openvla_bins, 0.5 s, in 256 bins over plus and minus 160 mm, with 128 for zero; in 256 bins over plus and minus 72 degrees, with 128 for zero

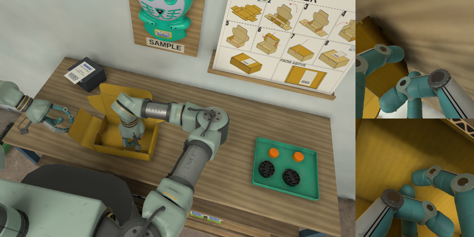R -173 89 975, -4 54 84, -99 -16 5, 19, tips 0 31 96, 9 0 141, -13 -3 140. L -438 28 960, 67 50 56, -73 26 63, 33, tips 0 -27 101, 20 -11 146, -20 -11 146. Base. Camera 884, 4 -54 -84

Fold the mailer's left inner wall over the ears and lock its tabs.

128 128 128 128 128 128 43 128 128 128 128 128 128 128 128 128 151 133 128 127 134 124 58 128 128 128 128 128 128 128 128 128 128 128 128
